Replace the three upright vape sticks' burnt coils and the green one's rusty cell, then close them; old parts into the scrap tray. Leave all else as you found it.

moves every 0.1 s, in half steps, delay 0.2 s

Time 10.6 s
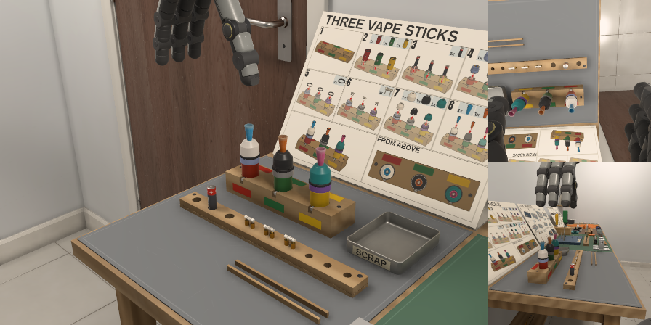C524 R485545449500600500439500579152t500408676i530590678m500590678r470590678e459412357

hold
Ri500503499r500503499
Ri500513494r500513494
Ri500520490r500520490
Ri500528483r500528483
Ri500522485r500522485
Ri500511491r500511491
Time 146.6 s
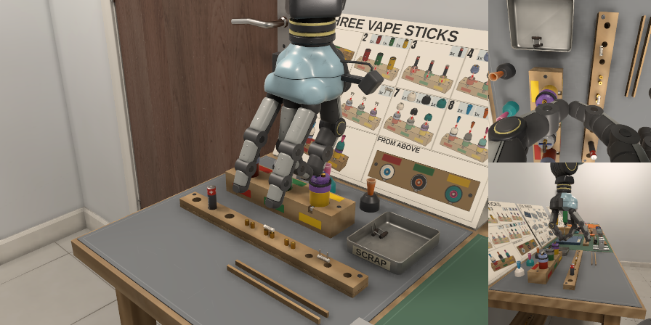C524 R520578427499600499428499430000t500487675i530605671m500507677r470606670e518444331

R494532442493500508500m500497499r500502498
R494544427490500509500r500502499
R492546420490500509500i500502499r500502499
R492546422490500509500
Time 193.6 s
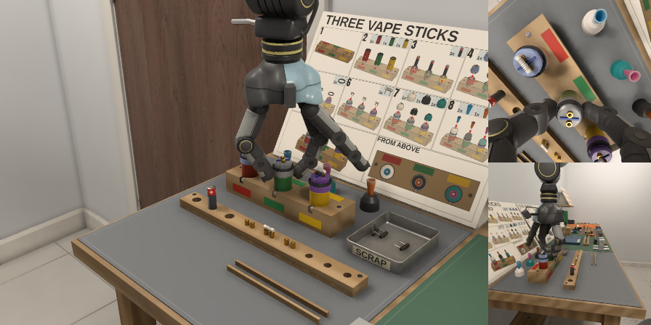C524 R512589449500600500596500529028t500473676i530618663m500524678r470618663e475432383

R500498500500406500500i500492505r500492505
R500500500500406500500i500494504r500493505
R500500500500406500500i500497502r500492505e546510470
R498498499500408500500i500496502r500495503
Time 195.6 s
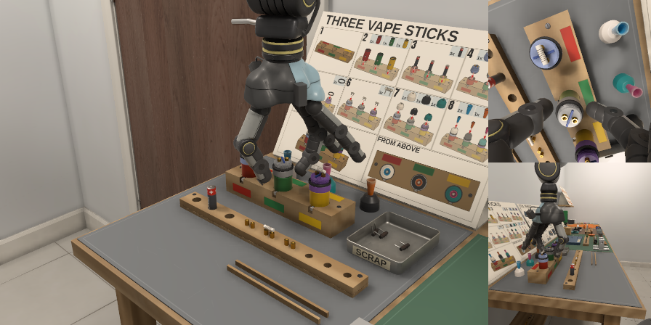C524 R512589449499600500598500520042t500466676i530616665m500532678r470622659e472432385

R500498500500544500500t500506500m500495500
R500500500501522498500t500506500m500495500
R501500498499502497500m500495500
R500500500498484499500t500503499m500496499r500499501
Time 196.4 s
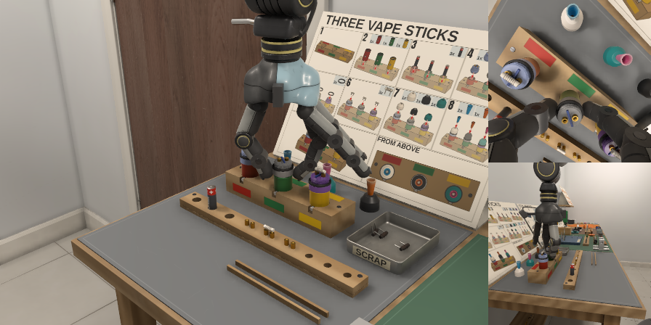C524 R512589449500600500600500497029t500473676i530620661m500525678r470622659e470432386

R500500500500404500500t500509497i500492506r500492506
R500500500500406500500i500492505r500492505
R500498500500406500500i500492505r500492505
R500498500500406500500i500492505r500492505
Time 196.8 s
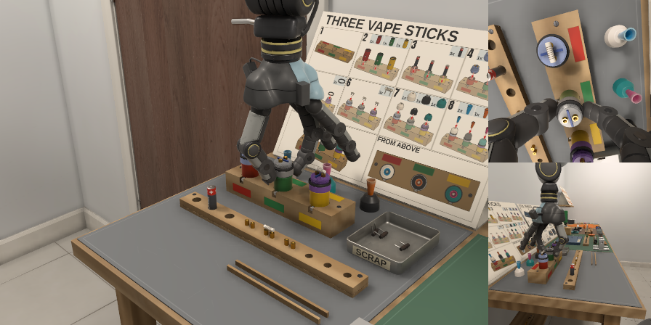C524 R512589449500600500579500561028t500474676i530611668m500525678r470612667e478433381

R500500500500406500500i500492504r500492505
R500500500499408502500i500494503r500492505e548512471
R500498500499422502500i500496502r500492504
R500500500500442500500i500496502
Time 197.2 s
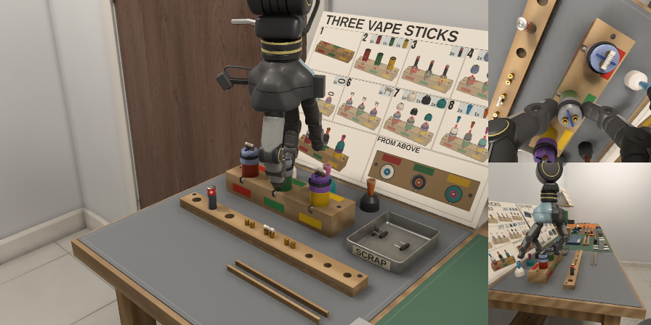C524 R512589449500600500518500598028t500474676i530601674m500525678r470602673e487435375

R497500501500470500500
R500498500500490500500
R500500500
hold
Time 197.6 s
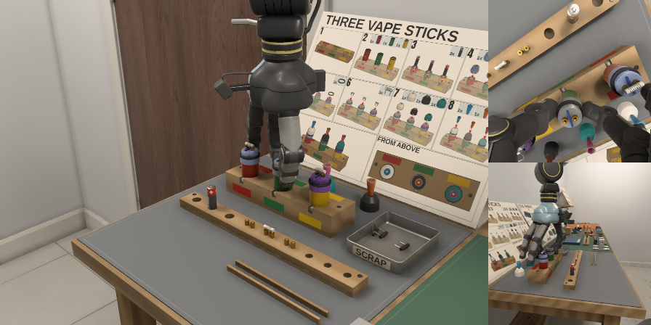C524 R512589449500600500482500598028t500474676i530596676m500525678r470596676e491436372

R500500500500502500500t500507498i500499500m500490497r500499500
R500500500500506500500t500502499m500497499
R498500499500512500500t500499500i500501500m500501500r500501500
R498500499500528500500i500501500r500501500
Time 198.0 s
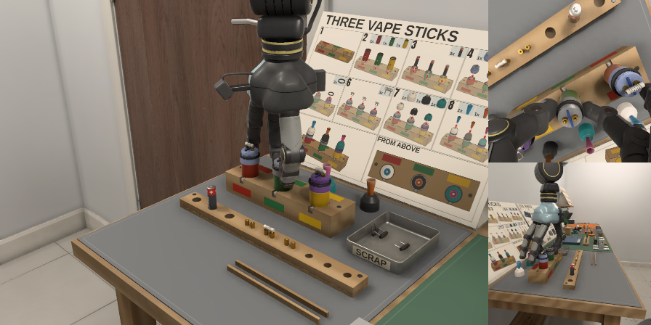C524 R512589449500600500483500598028t500474676i530595676m500525678r470595676e491435373

R500500500500548500500t500499500m500501500
R500500500500572500500t500499500m500501500
R500498500500588500500t500497500m500503500
R500498500500594500500t500494500i500509495m500505500r500509495
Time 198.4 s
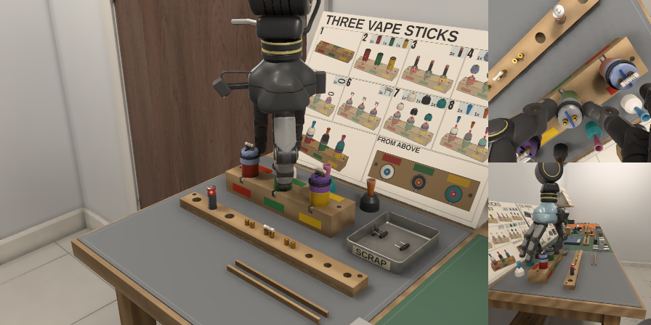C524 R512589449500600500511500599032t500472676i530596676m500527678r470596676e486434376

R500500500500594500500i500516490r500517490
R500500500500594500500i500517490m500502500r500519488
R500500500500594500500t500499500i500518488r500516489e469496520
R500500500500594500500i500513490r500512491
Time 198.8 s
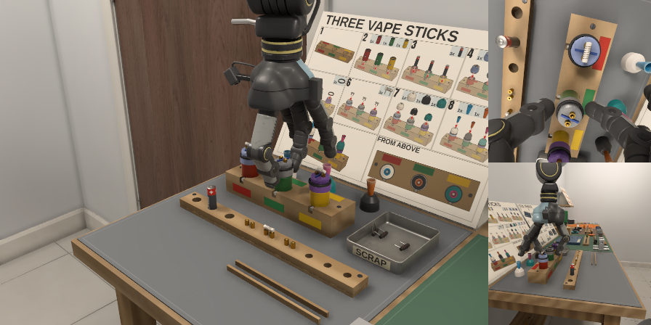C524 R512589449500600500574500568041t500467676i530607670m500531678r470607670e477433381

R501500498500592500500t500502500i500509492m500498500r500510492
R498498499500580500500t500506500m500495500r500506495
R498498499500566500500m500495500
R500500500500544500500t500506500m500495500
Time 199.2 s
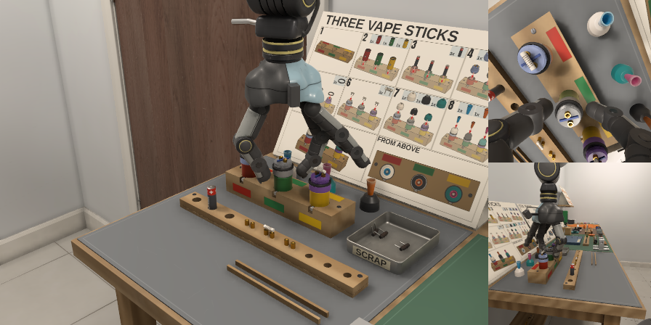C524 R512589449500600500600500504040t500467676i530620662m500531678r470623658e471432386

R500500500500524500500t500506500m500495500
R503500499501502498500t500501499m500498499
R500500500501484498500t500504499i500504497m500494498r500497502
R500500500500458500500t500507497i500499500m500489496r500493506
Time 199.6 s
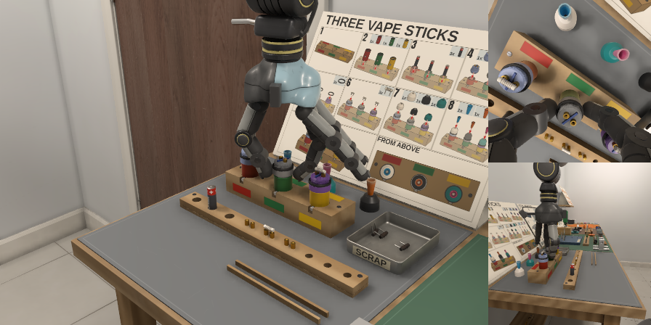C524 R512589449500600500597500475030t500473676i530619662m500526679r470624657e468432388

R500500500500436500500t500508497i500495504m500488496r500492506
R500500500500418500500t500508497i500492506m500487496r500492506
R500498500500408500500i500492506r500492506
R500498500500406500500t500508498i500492506r500492505
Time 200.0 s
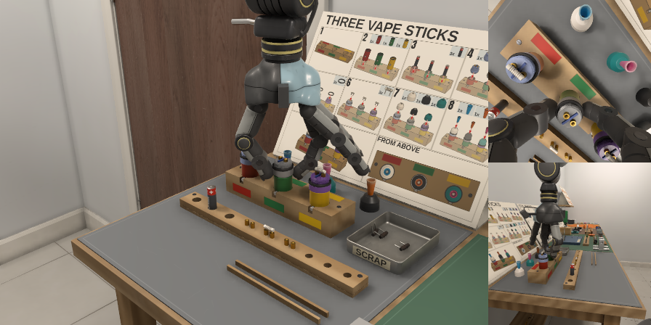C524 R512589449500600500599500511028t500473675i530617663m500525678r470617663e473432384

R500498500500406500500i500492505r500492505
R500498500500406500500i500492505r500492505
R500498500500406500500i500495503r500492504
R500498500500406500500i500495503r500493504
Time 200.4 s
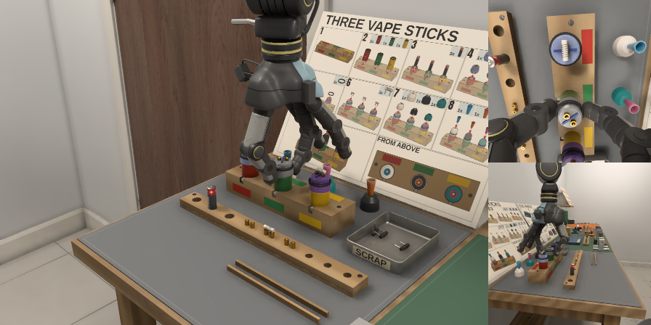C524 R512589449500600500567500574028t500473676i530607670m500525678r470608669e481433379

R500498500500408500500i500496502r500493504
R500498500500422500500
R500498500500442500500t500506498m500491497
Rt500502499i500501499m500497499r500501499
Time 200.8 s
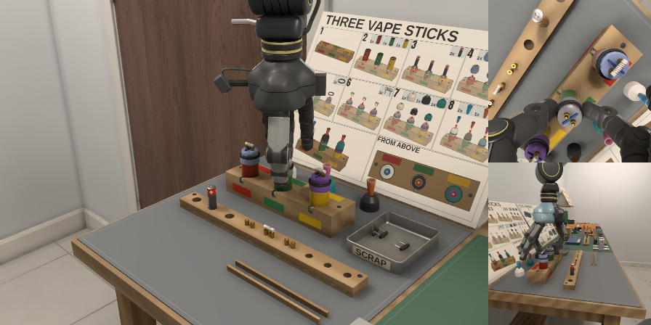C524 R512589449500600500503500600028t500473676i530601674m500525678r470599674e489435374

R500500500499502502500t500499500i500502499m500501500r500503498
R498500499499528502500
R498500499500550500500t500499500m500501500
R498498499500572500500t500499500m500501500e475492516
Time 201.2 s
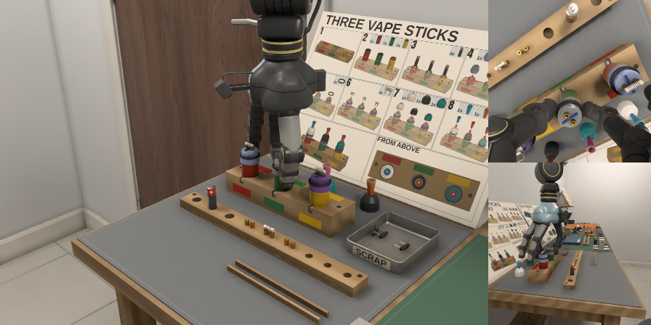C524 R512589449500600500489500599031t500472676i530602673m500526678r470600673e489435373

R500498500500586500500t500497500m500503500
R503500499500594500500t500495500i500507496m500505500r500508496
R500500500500596500500i500514491m500504500r500513493
R498500499500594500500i500514490r500514491
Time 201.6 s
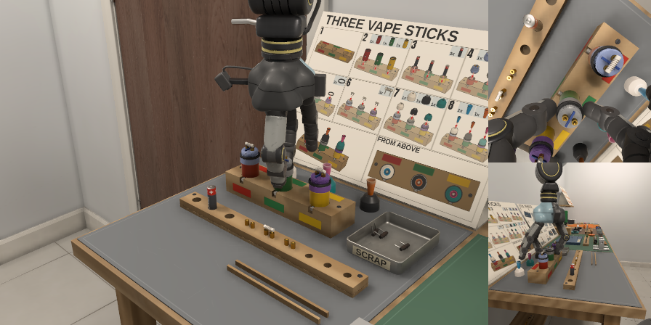C524 R512588449500600500544500590035t500470676i530603673m500528678r470601673e482433378

R500500500500594500500i500512491r500514490
R500500500500594500500i500509492r500511491
R500500500500592500500t500502500i500508494m500498500r500509493
R501500498500580500500t500505500m500495500
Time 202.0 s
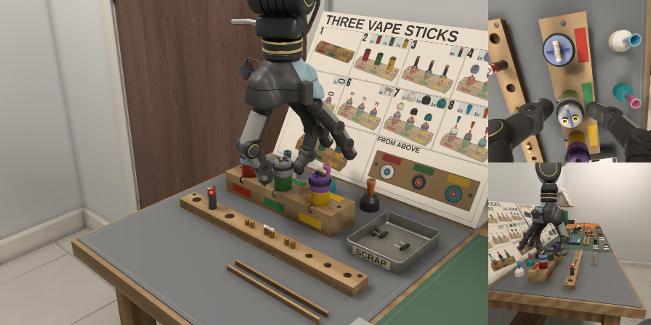C524 R512589449500600500593500537041t500467676i530619662m500531678r470618662e474432384

R500498500500566500500
R500498500500544500500t500505500m500495500
R500500500500522500500t500505500m500495500
R500500500498502499500t500505500m500495500
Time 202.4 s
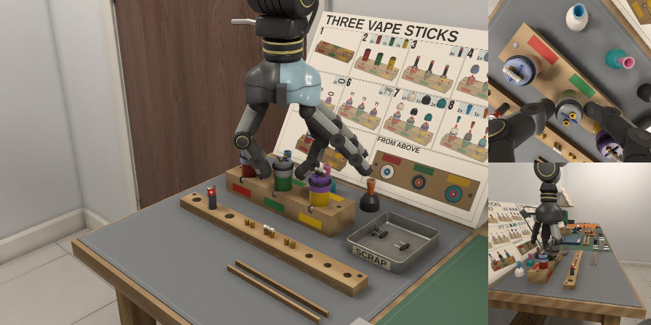C524 R512588449499600500598501481033t500471676i530624657m500527678r470625657e468432388

R500500500499484497500t500502499i500499501m500496499r500499501
R500500500501458498500t500505498i500494505m500492497r500494505
R501500498500436500500t500507497i500493506m500488495r500493506
R501500498500418500500i500492506r500492506
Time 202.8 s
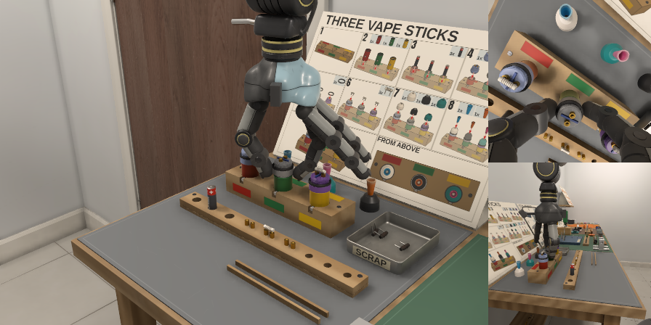C524 R512588449500600500599500484030t500473676i530624657m500525678r470624657e469432387

R500500500500408500500t500509497i500492506m500488496r500492506e546502470
R500498500500406500500t500508498i500492506r500492506
R500498500499406502500i500492505r500492505
R500498500499406502500i500492505r500492505
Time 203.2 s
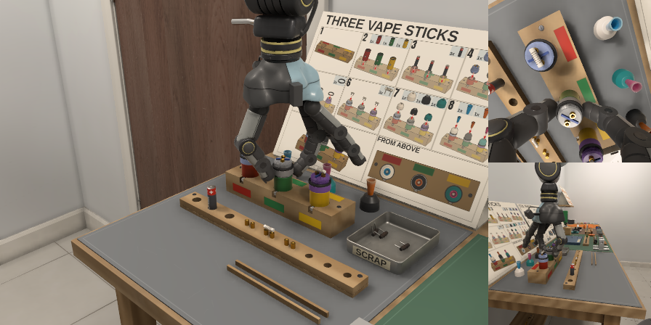C524 R512589449501600500589499546028t500473675i530614665m500525678r470615665e477432382

R500500500500406500500i500492505m500487496r500492505
R500500500500406500500i500492505r500492505
R500498500500408500500i500492505r500492505
R500498500500424500500i500493503r500493504
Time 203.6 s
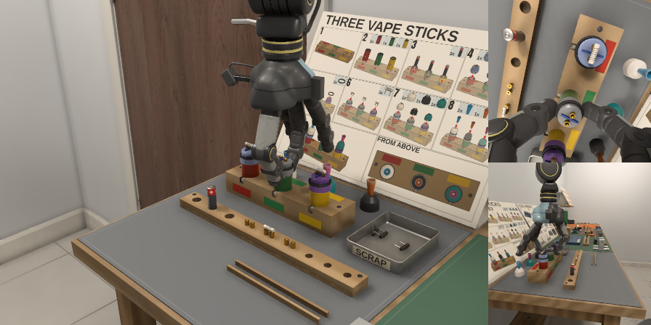C524 R512589449500600500536500593028t500473676i530605671m500525678r470605671e485434376

R498498499500442500500
R500500500500468500500
Ri500498501r500499500
hold
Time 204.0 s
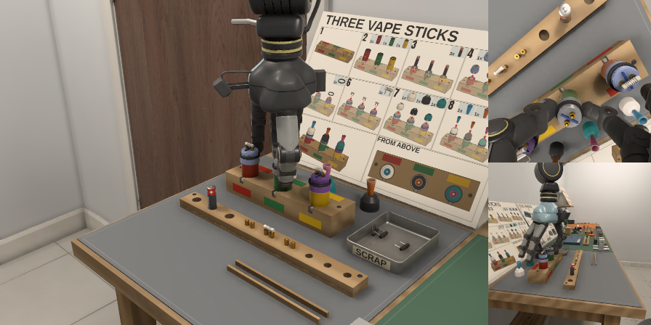C524 R512588449500600500484500599028t500473676i530596675m500524678r470598676e491435373

hold
R500498500500504500500t500504499m500494498
R498498499500510500500t500499500i500501499m500499500
R498500499502528501500m500501500
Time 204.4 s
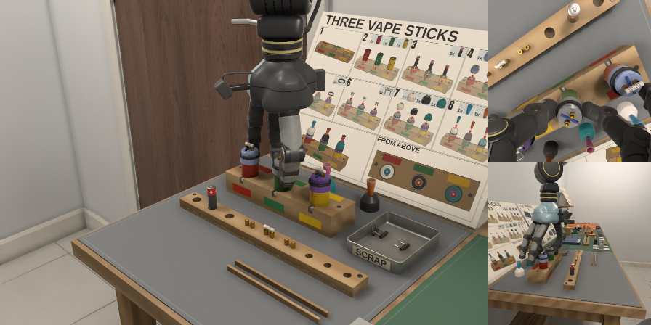C524 R512588449500600500484500599028t500473676i530595676m500525678r470597676e490435373

R500500500501548503500t500499500
R501500498499570502500t500499500m500501500
R500500500500588500500t500499500m500501500
R498498499500594500500t500495500i500502499m500505500r500502499
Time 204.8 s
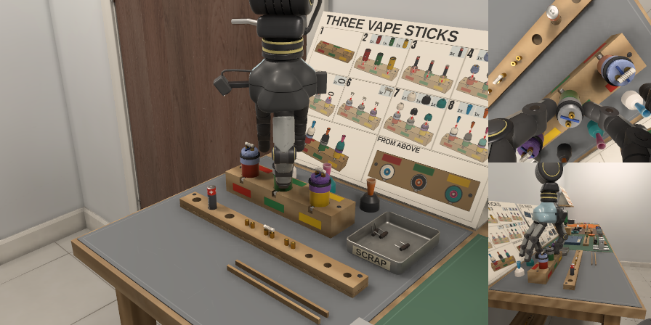C524 R512589449499600500519500598032t500471676i530596675m500527678r470597675e487434375

R500498500500594500500i500515492r500514492
R501500498500594500500i500520489r500517490e465496523
R500500500500596500500i500517490r500516490
R500500500500596500500i500513490r500514490
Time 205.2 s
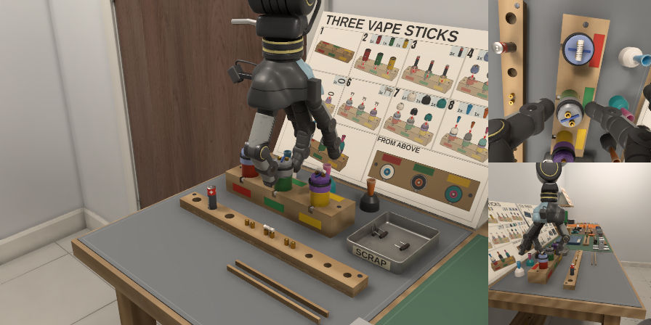C524 R512588449500600500579500561041t500467676i530608669m500531678r470608670e478432381

R500498500500592500500t500502500i500511491m500498500r500512490
R500500500500580500500t500505500m500495500
R500500500500566500500
R500500500500544500500t500505500m500495500
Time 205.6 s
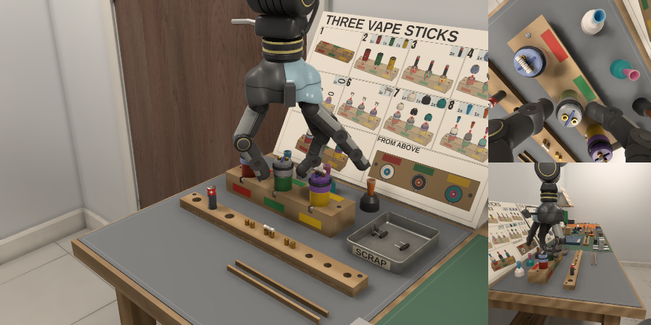C524 R512588449500600501600500496038t500468676i530623658m500530678r470623658e470432386

R500498500498522499500t500505500m500495500
R501498498498502499500t500505500m500495500
R500500500500484500500t500502499i500499501m500497499r500500501
R500500500500458500500t500505498i500495504m500492497r500498502
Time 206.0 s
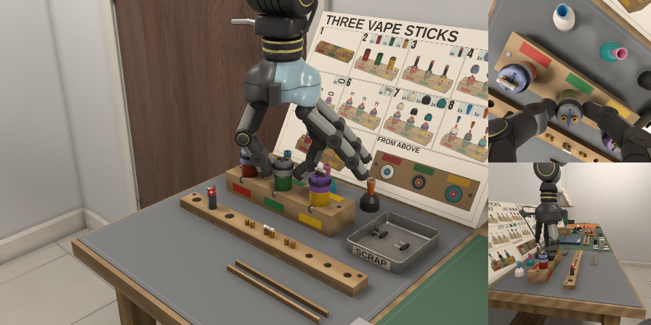C524 R512588449500600500597500476030t500472676i530624657m500525678r470624657e467432388

R500500500500436500500t500508497i500493506m500488495r500493506
R500500500500418500500i500492506m500488496r500491508
R500500500500408500500t500509497i500492506m500488496r500491507
R500500500500406500500i500492506r500494504
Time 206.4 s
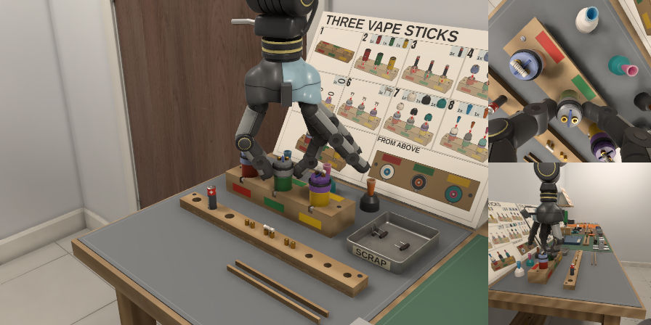C524 R512588449500600500598500520028t500473676i530618662m500524678r470616665e472432385

R498498499500406500500t500508498i500492505r500495504
R498498499500406500500i500492505r500495503e546506469
R500500500500406500500i500492505r500494503
R500500500499406502500i500492505m500487496r500496503
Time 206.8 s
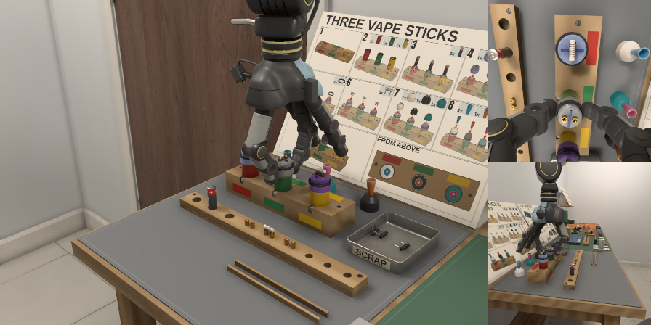C524 R512588449501600500560500580028t500474676i530608669m500525678r470609669e481433379

R498500499499408502500i500492505r500495503
R500500500502422501500i500492504
R498498499502442501500t500506498i500496502m500491497r500500499
R498500499t500502499i500502499m500497499r500506497
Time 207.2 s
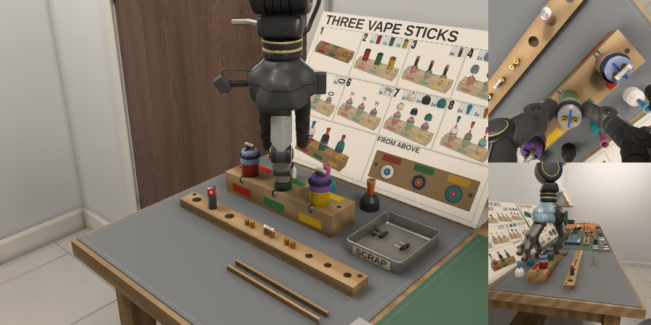C524 R512588449500600500497500600028t500473676i530599675m500524678r470600675e490435373

R500500500500502500500t500499500i500505497m500501500r500510494
R498498499500528500500r500506496
R498500499500550500500t500499500m500501500
R500500500499572502500t500499500
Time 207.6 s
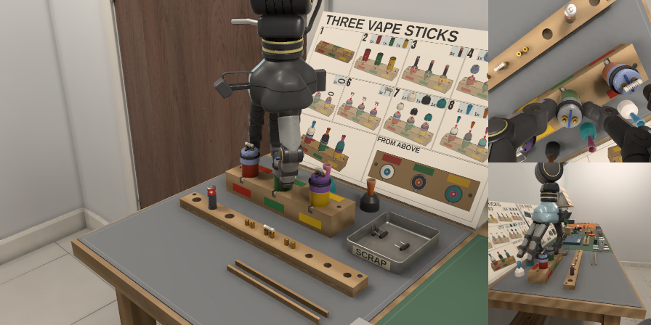C524 R512588449500600500493500600031t500472676i530601673m500526678r470606672e490435373

R502500501499588502500t500497500m500503500
R501498498500594500500t500495500i500508496m500505500r500506496
R498498499500594500500i500513492r500512491
R500500500500594500500i500515490r500513491
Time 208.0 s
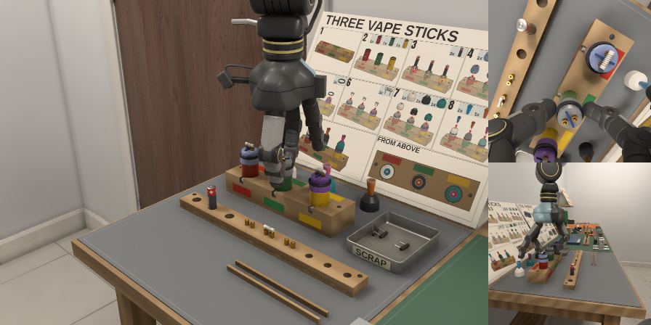C524 R512588449499600500553500585036t500469676i530604672m500529678r470607671e483433378

R502500501498594499500i500514490m500501500r500512491
R500500500498594499500t500499500i500510492r500508493
R498498499500592500500t500502500i500507494m500499500r500505495
R501500498500580500500t500505500m500495500
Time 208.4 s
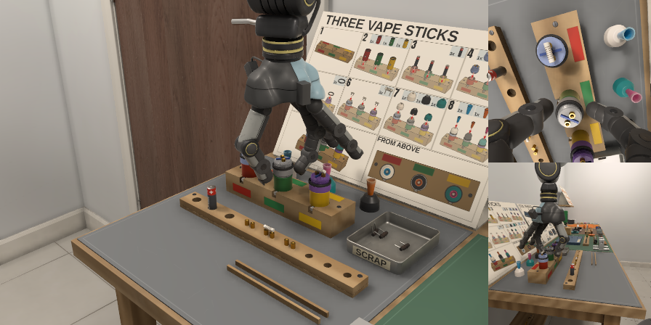C524 R512588449500600500596500528042t500467676i530621660m500532678r470622659e474432384

R501500498500566500500m500492500
R500500500501544498500t500505500m500495500
R500498500501524498500t500505500m500495500
R500498500500502500500t500502500m500501500
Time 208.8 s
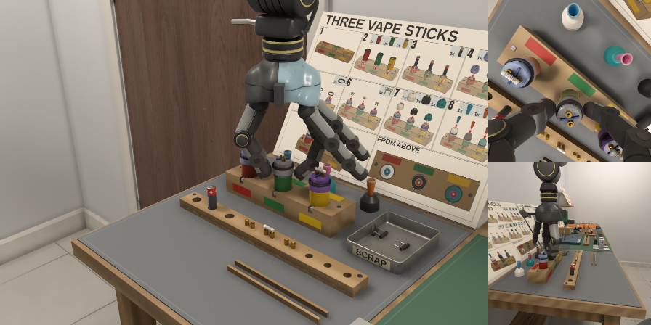C524 R512588449500600500598500478032t500471676i530625657m500526678r470619662e468432388

R500500500500484500500t500502499i500499501m500495498r500504496e514500492
R500500500500458500500t500505498i500493506m500490497r500501499
R500500500500434500500t500507498m500486496r500497502
R500500500500418500500t500507498i500492506r500495504
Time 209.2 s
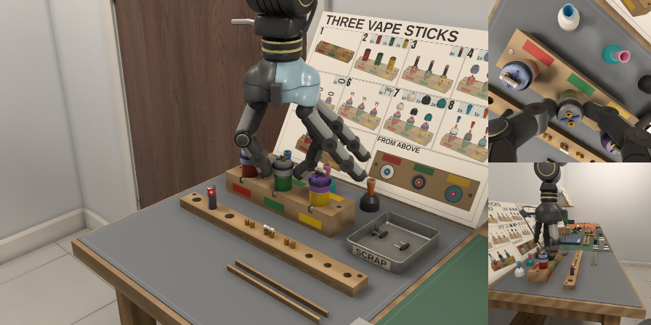C524 R512588449500600500599500490030t500473676i530623658m500525678r470618662e470432386

R500498500500410500500t500508498i500492506r500495504
R500498500500406500500i500492506r500497502
R498500499500406500500i500492505r500497502
R498500499500406500500t500507498i500492505
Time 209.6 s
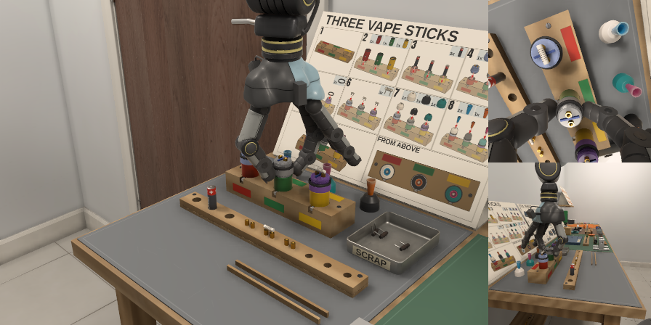C524 R512588449500600500584500554028t500473676i530613666m500525678r470611668e477432381

R500500500500406500500i500492505r500497502
R498500499500406500500i500492505m500487496
R498500499500408500500i500492505
R498500499500422500500
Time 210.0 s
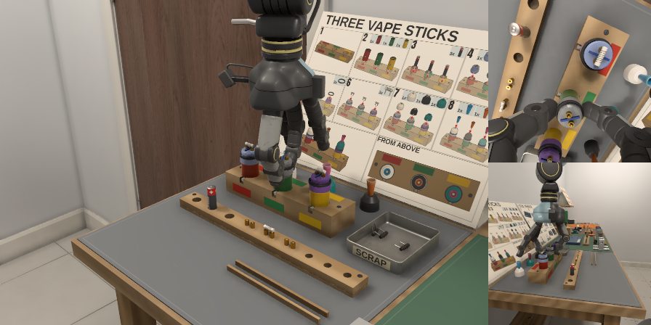C524 R512588449500600500528500596028t500473676i530603672m500525678r470607671e485434376

R498500499500442500500
R498500499499468502500
hold
R498500499500500500500
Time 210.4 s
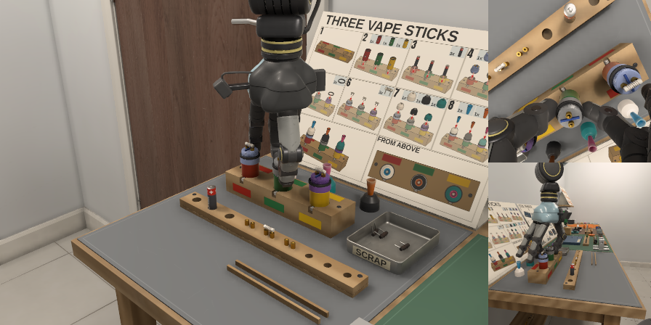C524 R512588449500600500483500598028t500473676i530598676m500525678r470607671e491435372

hold
Rt500505498m500490497
R498500499500506500500t500502499m500497499
R498500499500512500500t500499500m500501500
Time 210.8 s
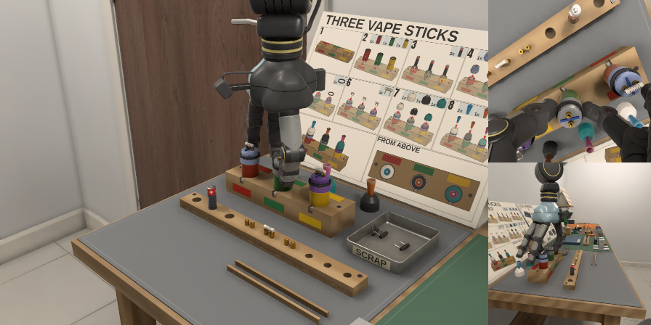C524 R512588449500600500482500598028t500473676i530598676m500525678r470607671e491435372

R498500499499530502500
R500500500499550502500t500499500m500501500
R500500500500572500500t500499500m500501500e475494516
R500498500500588500500t500497500m500503500
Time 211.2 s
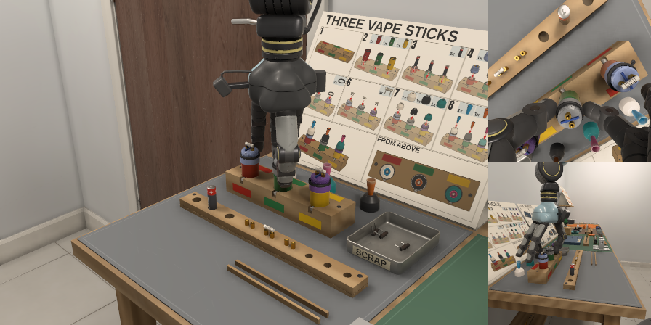C524 R512588449499600500504500600032t500472676i530598676m500526678r470607671e488435374

R501498498500592500500t500494500i500509495m500505500r500506496
R500500500500592500500t500495500i500515491m500504500r500510493
R500500500500594500500t500497500i500519487r500513490
R500500500500592500500t500502500i500519485m500498500r500513489
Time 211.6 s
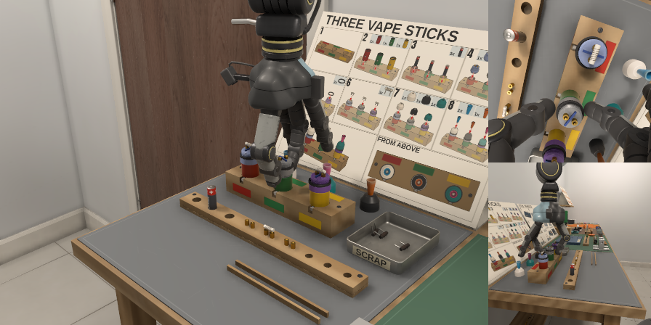C524 R512588449500600500566500575040t500467676i530605672m500531678r470612668e481433379

R500500500500580500500t500505500m500495500
R501500498500566500500m500495500
R500498500500544500500t500505500m500495500
R500498500500522500500t500505500m500495500
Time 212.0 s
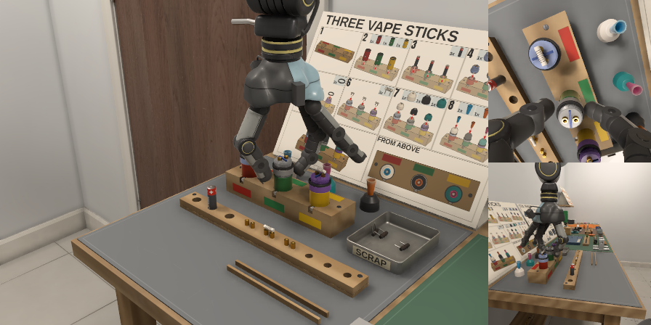C524 R512588449500600500597500522034t500470676i530623657m500527678r470621661e473432384

R500500500498502499500t500505500m500499500
R500500500500484500500t500502499i500500501m500496498r500503497
R500500500500458500500t500504498i500498503m500491497r500501499
R501500498500436500500t500507497i500493506m500486495r500496503
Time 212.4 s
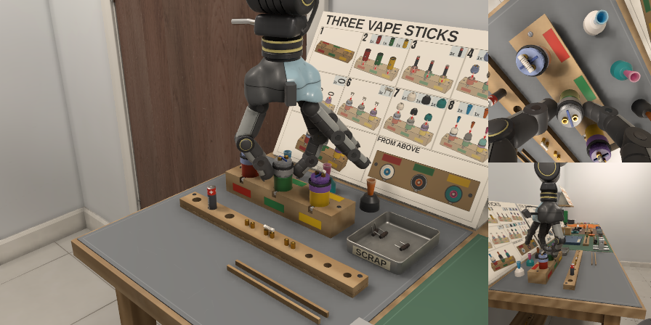C524 R512588449500600500598500518030t500473676i530625656m500527678r470621660e472432384

R500500500500420500500i500493506m500487496r500493505
R500498500500410500500i500489508m500487496r500493505
R500498500500406500500i500493505r500496503
R500500500500406500500r500499500
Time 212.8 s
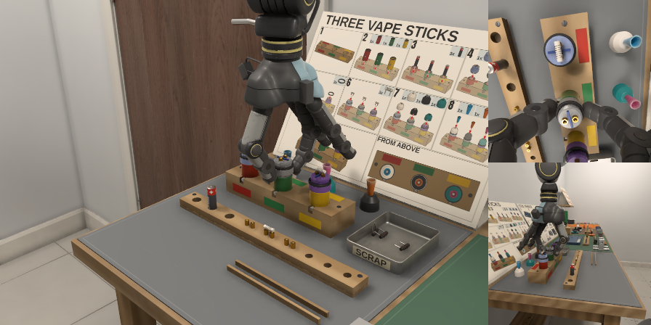C524 R512588449500600500573500569028t500473675i530613666m500525678r470610669e479433380

R500500500500408500500i500500499r500501499e544510470
R500498500500410500500
R501498498500424500500
R500500500500442500500
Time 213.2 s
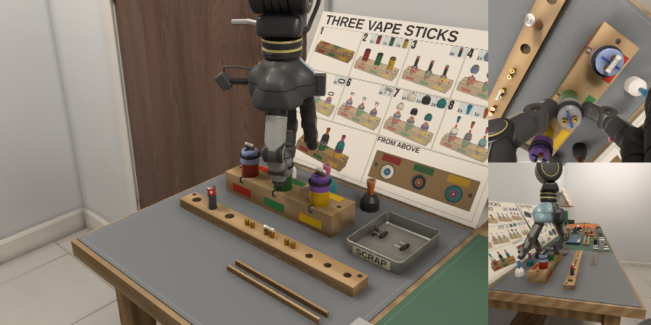C524 R512588449500600500510500599028t500473675i530604673m500525678r470604673e488435374

R500500500500468500500
Ri500505497r500504497
hold
hold
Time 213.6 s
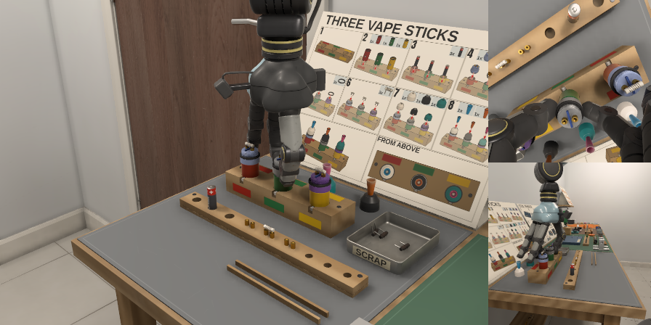C524 R512588449500600500482500598028t500473675i530603673m500525678r470603673e491436372

R500498500502504501500t500504499i500501500m500494498r500503498
R500498500502510501500t500499500i500497502m500499500r500502499
R501498498500528500500m500501500r500502499
R500498500500548500500t500499500
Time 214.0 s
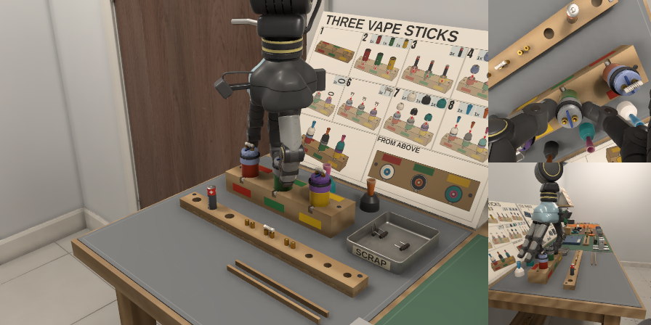C524 R512588449500600501486499599029t500473675i530606672m500525678r470601675e491435372

R500496500499566502500t500499500m500501500
R501496498499576502500t500501500i500516488m500498500r500517488
R500496500500574500500t500504499i500519486m500493498r500520485
R498498499500564500500t500507498i500512491m500488496r500513491
